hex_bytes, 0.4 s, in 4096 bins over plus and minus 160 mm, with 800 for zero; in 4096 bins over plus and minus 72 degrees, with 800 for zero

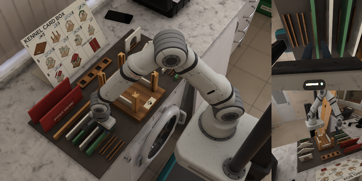R -136 1141 609, 0 100 0, -80 0 60, 24. Base. Camera 1213, 0 81 59, 100 0 0

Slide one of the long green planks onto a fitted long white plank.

801800891800800800C83800800800
